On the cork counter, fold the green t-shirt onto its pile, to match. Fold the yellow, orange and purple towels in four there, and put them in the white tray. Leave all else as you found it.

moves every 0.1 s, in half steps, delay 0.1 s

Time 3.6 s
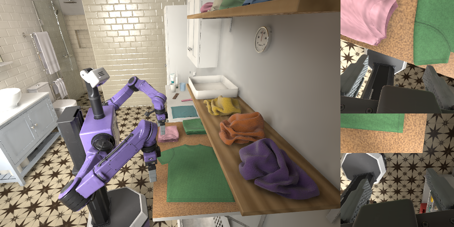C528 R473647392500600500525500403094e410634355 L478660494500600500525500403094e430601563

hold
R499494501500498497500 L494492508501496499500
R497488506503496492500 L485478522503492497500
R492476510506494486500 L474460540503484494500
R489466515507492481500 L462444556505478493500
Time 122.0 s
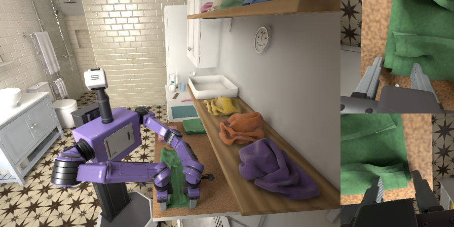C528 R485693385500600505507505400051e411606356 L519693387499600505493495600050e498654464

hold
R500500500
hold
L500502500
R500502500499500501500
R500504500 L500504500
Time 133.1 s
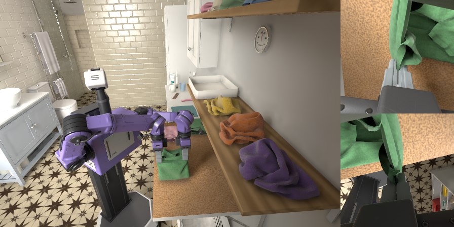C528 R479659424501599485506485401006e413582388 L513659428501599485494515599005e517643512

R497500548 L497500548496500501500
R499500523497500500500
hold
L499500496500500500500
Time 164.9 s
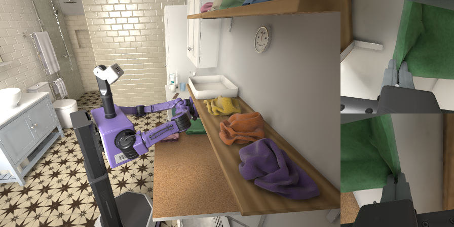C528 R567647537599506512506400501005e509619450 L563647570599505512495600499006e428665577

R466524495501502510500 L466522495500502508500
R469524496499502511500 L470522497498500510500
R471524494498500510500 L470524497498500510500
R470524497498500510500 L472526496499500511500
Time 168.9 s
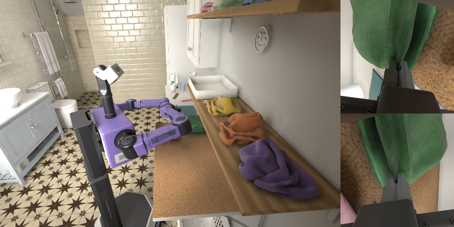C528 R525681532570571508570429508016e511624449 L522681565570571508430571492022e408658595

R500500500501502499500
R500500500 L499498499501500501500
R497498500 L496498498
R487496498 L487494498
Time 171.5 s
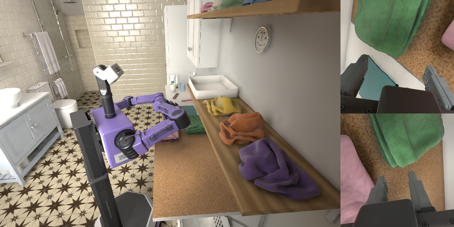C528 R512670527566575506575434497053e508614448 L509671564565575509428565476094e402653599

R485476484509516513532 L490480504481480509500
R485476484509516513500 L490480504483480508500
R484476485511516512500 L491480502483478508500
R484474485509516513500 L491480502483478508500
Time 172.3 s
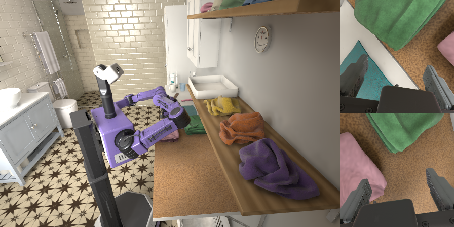C528 R507662522554584504582448474094e507607442 L506664565555583506433549444094e406648598

R492482483509514513500 L491480502484478509500
R497486481511514515500e504502472 L493482501484478509500
R501486483512514513500e506506471 L494482500485478511500
R502488482512514513500 L496484498485478511500
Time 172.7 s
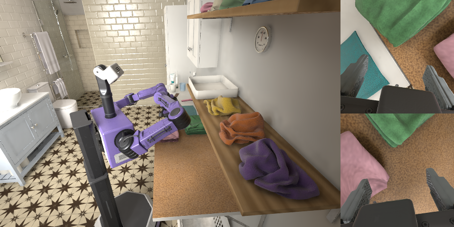C528 R506658518546588505583458463094e507606436 L504660566549587504440537430094e408645597

R502486482509514513500 L496484498488478511500
R501488483509514513500 L494484497488476511500
R501486483511514515500 L494484497489476512500
R501488483511514515500 L497484497489476512500
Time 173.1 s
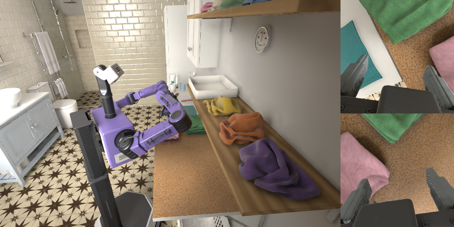C528 R506656516541591507583467455094e508606432 L503657565543590504447529420094e410643596

R502486482511514515500 L499486496489476512500
R501488483511514515500 L499486496488476511500
R501486483511512512500 L497484497488476511500
R501486483509512513500 L494484497488478511500
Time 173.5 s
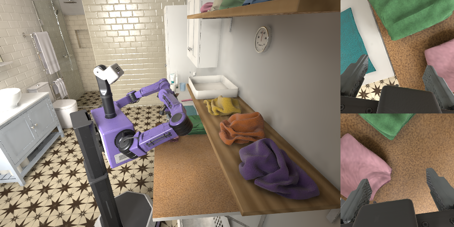C528 R506654512532594511581479445094e508607425 L503654565535594503460518410094e414639594

R500486482509514513500e503510470 L496484496488478514500
R501488483511514515500 L496484496488476514500
R501488483511514515500 L497484494489476512500
R501486483511514515500 L496486496489476512500
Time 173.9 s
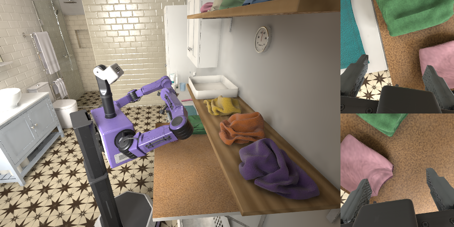C528 R507651509525596514577489437094e508609419 L502652564527596501472509404094e417635592

R501484483511514515500 L496484496488476511500
R501486483511514512500 L496484496488476511500
R501490489508510509500 L497488497491484508500
hold
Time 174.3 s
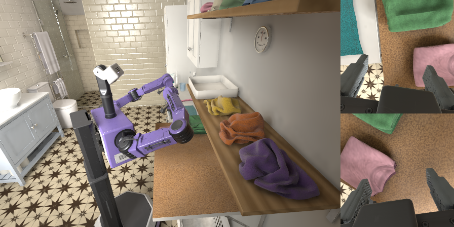C528 R507649506519596519572499431094e508610414 L502649563521598497485501401094e419632590

hold
hold
hold
hold
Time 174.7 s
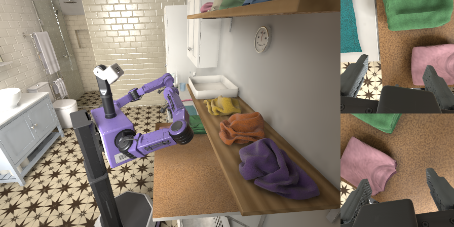C528 R507649506518597519572500430094e508610414 L502649563520598497486500401094e420632590

R501502499
hold
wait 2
L523516487500490497500
L547532474500480492500
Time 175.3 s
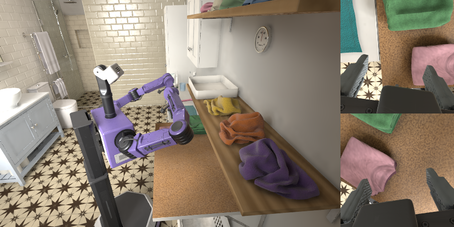C528 R507649506518597519572500430094e508610413 L502649563521598497486500401094e420633590

L563546462501474489500
L567546461501472489500
L567548461501472489500
L566548462501472489500
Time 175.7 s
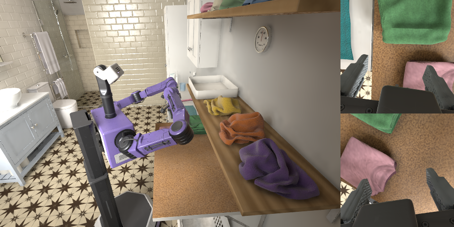C528 R507649506518597519572500430094e508610414 L511655558526597500499500400094e426637586

L558552466
L552554472500490494500
L549558477
R500500500 L545558481
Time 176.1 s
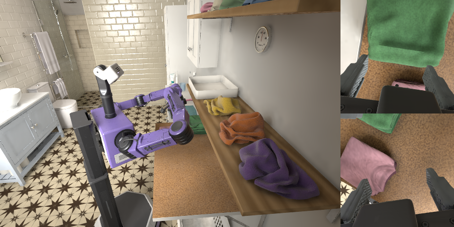C528 R507649506518596519572500430094e508610414 L522665552530595504512500401094e433643579

L532562488
L517562492
L506562497
L501554501
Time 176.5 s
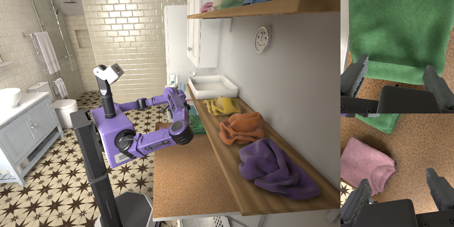C528 R507649506518597519572500430094e508610413 L528677549530595504512500401094e436650574

L499536501
L500516500
hold
hold
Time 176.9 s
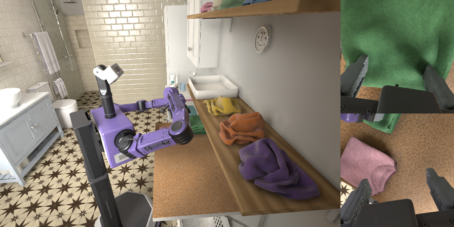C528 R507649506518596519572500430094e508610413 L528682549531595504512500401094e435652574

hold
L503482500499502499500
L507462502499502496500
L521454503501502489500e503494494
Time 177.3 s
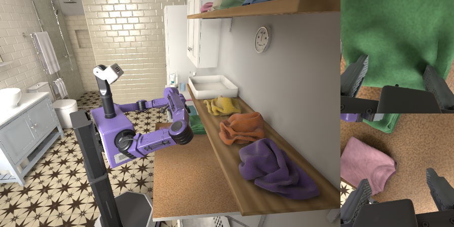C528 R507649506518596519572500430094e508610413 L528680549531595504512500401094e435652574

L532464503501500480500e505510490
L541476504503500473500e506528486
L546482507504500472500e505536482
L562492509503500473500e513528472
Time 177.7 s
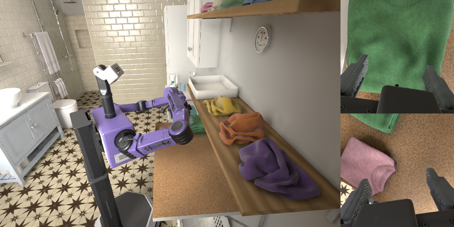C528 R507649506518597519572500430094e508610413 L535674550544590505511500401094e436654572

L574502511503500476500e521520460
L561522507
L534540505
L510548502
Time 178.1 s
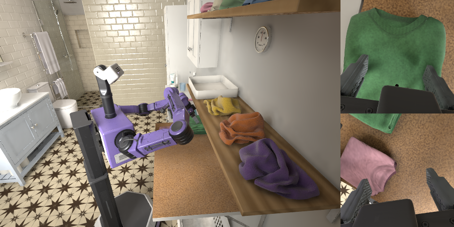C528 R507649506518597519572500430094e508610413 L545675552553585506511500401094e439656567

L501544501500500497500
L499528501e493528495
Le496518496
hold
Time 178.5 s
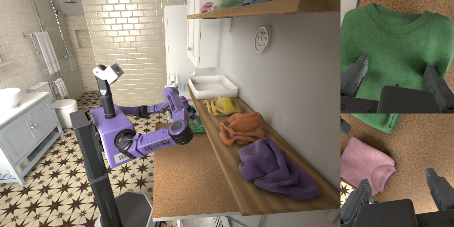C528 R506649506518596519572500430094e508610413 L546681552555584506511500401094e438661565

hold
hold
L501490501499498501500
L507470502500498497500
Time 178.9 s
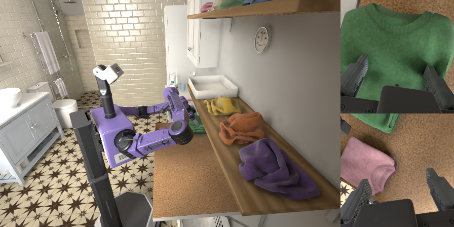C528 R507649506518596519572500430094e508610413 L546681552555583506511500401094e438662565

L528460504502498485500e508496488
L552462507504500472500e510512472
L569478508503500473500e519506456
L573494510501500483500e525486448
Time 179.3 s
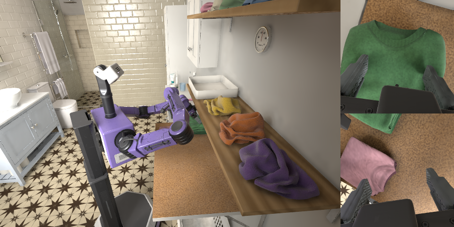C528 R507649506518596519572500430094e508610413 L553674553564576508512500401094e440661561

L554518506500500494500
L530534503500500503500
L508542500500500506500e506490492
L501540501500500506500
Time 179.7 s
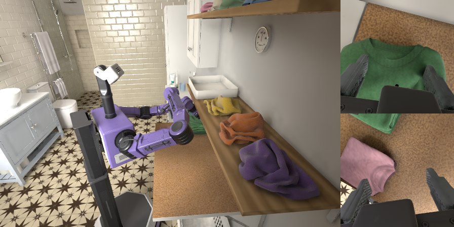C528 R507649506518597519572500430094e508610413 L560678554565576507512500401094e443659556

L500528500
hold
L500520503501500504500
hold
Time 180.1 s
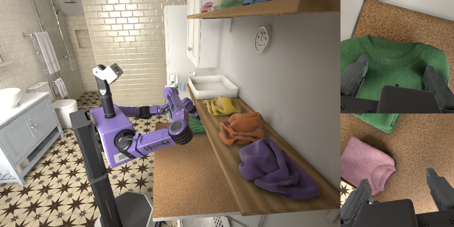C528 R506649506518596519572500430094e508610413 L560680553565576507512499401094e444658556

hold
L500502503503500503500
L496482504504500502500
L481468503504500499500
L460458501503500494500e477530537
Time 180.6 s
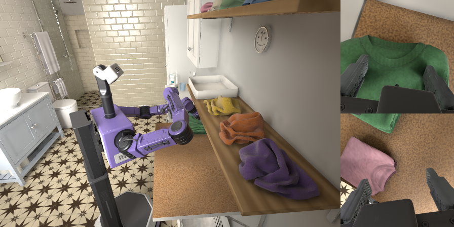C528 R507649506518597519572500430094e508610413 L560679554564576508512500401094e443658557

L431456501502500496500e465542553
L409456504500500503500
L398458506500500508500
L396458504499502511500
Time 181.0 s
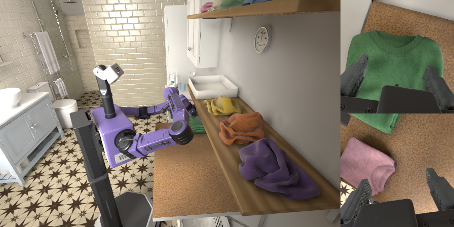C528 R507649506518596519572500430094e508610413 L550672554566575509512501401094e438663565

L398454509497502521500
L399446516497500532500
L401440522495500542500
L404440522495500545500
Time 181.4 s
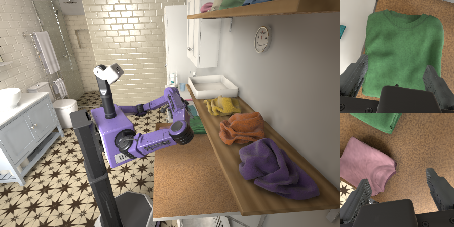C528 R507649506518597519572500430094e508610413 L530663556555583508512501401094e431657578

L411448524494500541500
L419458524495500537500
L424464523495500534500
L431466522496500531500
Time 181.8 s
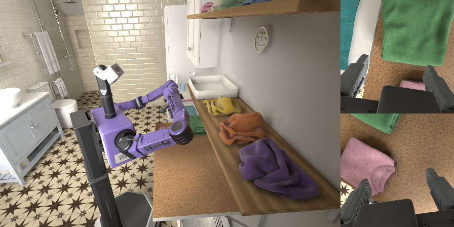C528 R507649506518597519572500430094e508610413 L514654560534594505512501401094e428644584

L452476516496500522500
L475488509498500513500
hold
hold
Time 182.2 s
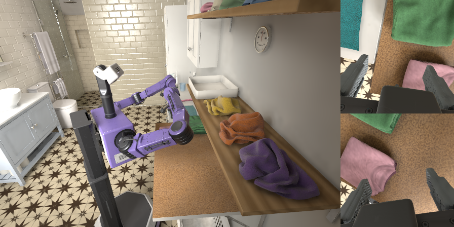C528 R507649506518596519572500430094e508610413 L507651563523597503511500401094e426639586

hold
hold
R500494500 L500494500
R500482500e501486501 L500482500e501484499
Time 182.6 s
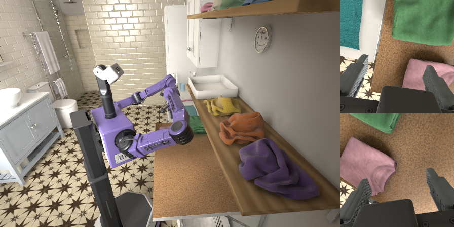C528 R507649506518597519572500430094e508610413 L507650563522597503512501401094e426638586

R500468500e503470500 L500468500e501468499
R500454500e503454500 L500454500e500454500
R499444499e500446500 L499444499e500444500
R499434499e497440500 L499434499e501436499
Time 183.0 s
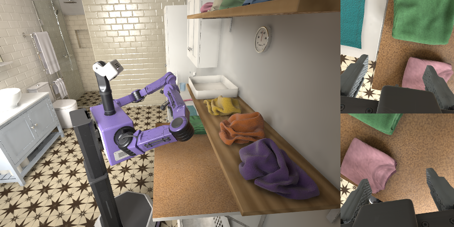C528 R507642506518597519572500430094e508603414 L507643563522597503511501401094e426631586

R500434500e497440500 L500434500e501436499
R500440500e499442501 L500440500e501442499
R500448500e500446500 L500446500e500448500
R500446500e500446500 L500446500e500446500
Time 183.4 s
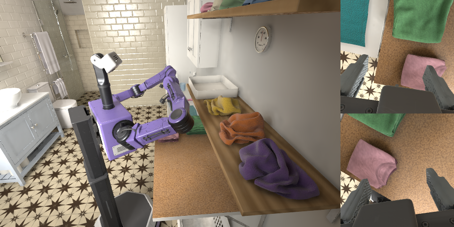C528 R507630506518596519572500430094e508592414 L507632563522597503512501401094e426620585

R500446500e500446500 L500446500e500446500
R499446501e500446500 L500446500e500446500
R497448500e500448500 L500448500e500448500
R500448500e500448500 L500448500e500448500
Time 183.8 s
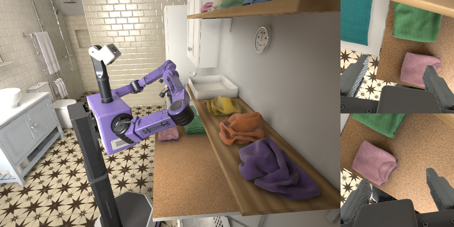C528 R507621506518596519572500430094e508583414 L507622563522597503511501401094e426611585

R500448500e500448500 L500448500e500448500
R500448500e500448500 L500446500e500448500
R500450500e500450500 L499450499e500450500
R500452500e500452500 L499452499e500452500
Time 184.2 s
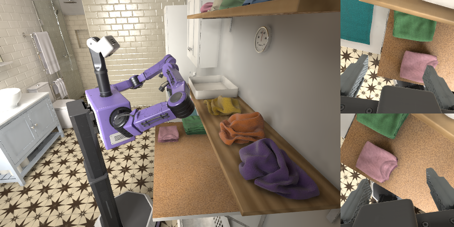C528 R507613506518597519572500430094e508576414 L507614563522597503512501401094e426604585

R500458500e501454499 L500458500e499456501
R500468500e504462499 L500468500e499466501
R500482500e503476500 L500482500
hold
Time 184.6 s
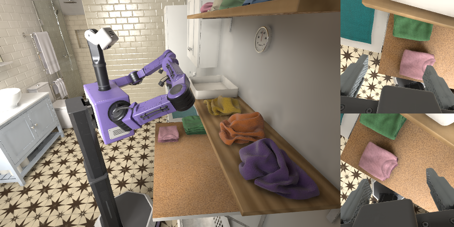C528 R507606506518597519572500430094e508568414 L507607562522597503511501401094e426596586

hold
R500498500
hold
hold
L500494503503504500466
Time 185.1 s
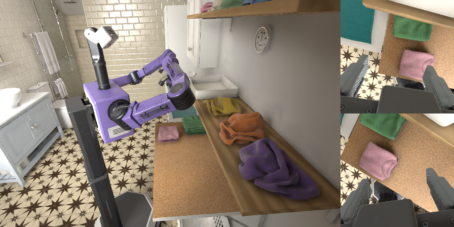C528 R507605506518597519572500430094e508566414 L507607562522597503512501401094e426595586

L501488507506508500500
L502480511508514500500
L502474511510518499500
L504472513513522499500
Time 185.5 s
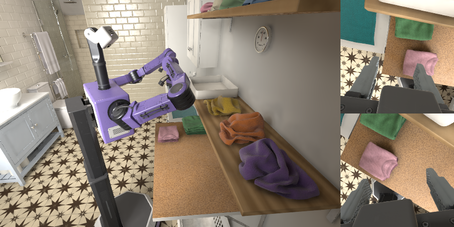C528 R507605506518597519572500430094e508566413 L507605564522597505506504400060e426593586

L504472513513522499500
L502470514513522499500
L502470514513522499500
L502472514513522499500
